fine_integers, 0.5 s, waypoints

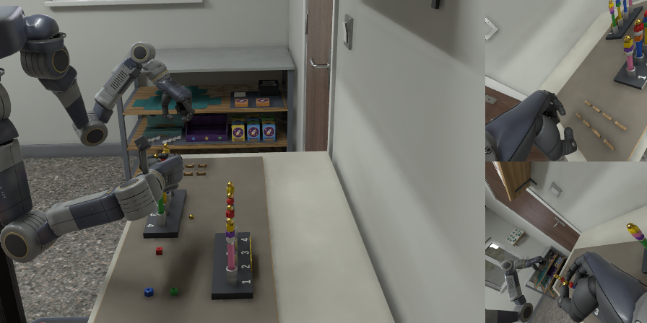R 414 -92 976, -48 88 -6, 88 47 -10, 2, tips 18 34 106, 18 57 108, 7 44 67, -10 42 60, -22 40 54. L 420 322 920, 0 0 -100, -93 37 0, 14, tips 17 -27 107, 17 -67 107, 7 -43 74, -10 -40 66, -22 -39 60. Base. Camera 631 -1271 1462, -1 92 -39, 100 0 -3
41374,-9158,97610,-9316,-13976,-7395,220,1776,3352,10635,1837,5712,10823,679,4432,6717,-981,4150,5993,-2173,4049,5446,41983,32217,91963,17637,-25964,-32,1387,1739,-2653,10662,1741,-6745,10737,652,-4333,7388,-967,-4023,6561,-2152,-3882,5966,0,0,0

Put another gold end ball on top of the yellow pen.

41461,-6211,96245,-12515,-19117,-5949,29,1777,3452,10541,1870,5351,10647,677,4439,6649,-985,4153,5992,-2108,4045,5370,41988,32219,91961,17639,-25967,-38,1437,1736,-2659,10661,1739,-6749,10732,653,-4334,7399,-967,-4022,6572,-2135,-3885,5974,-15,15,-2
